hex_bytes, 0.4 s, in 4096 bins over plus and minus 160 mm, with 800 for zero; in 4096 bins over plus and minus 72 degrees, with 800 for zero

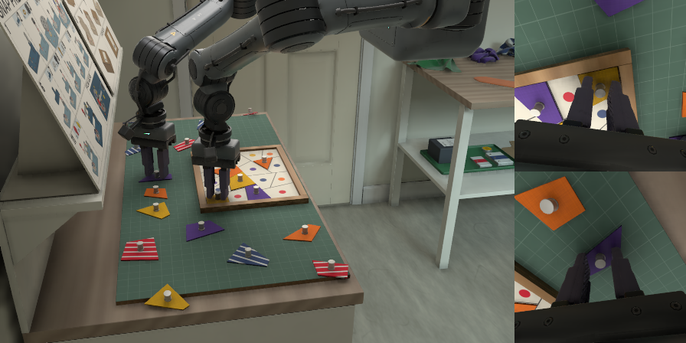R -249 620 1256, 0 100 0, -94 0 35, 30. L -94 612 1130, -1 100 0, -97 -1 23, 21. Base. Camera 1499, 0 44 90, 100 1 0

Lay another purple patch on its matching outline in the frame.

7FE7F97FA800800800FFF800800800800800800C56800800800
